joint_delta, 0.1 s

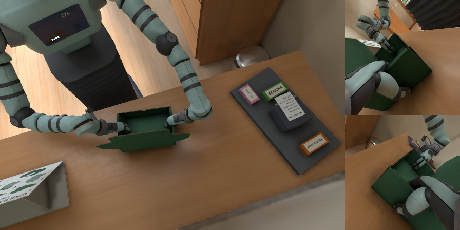R joints 42 25 -39 97 74 -79 9, 474 -11 29, 2 3 -100, 41 91 3, 20, tips 13 27 103, 18 59 105, 3 60 104. L joints 67 32 -50 31 143 -106 -73, 563 197 18, -4 -12 -99, 32 94 -13, 4, tips 10 -30 104, 19 -46 105, 4 -48 104. Torso joints 249. Base. Camera 842 67 983, -31 15 -94, 51 86 -3

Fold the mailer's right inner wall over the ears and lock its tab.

R507501496500505486512485t503520492i499480494m500491497 L500500500497500498499496t504486495i498512495m500507497 B500500500
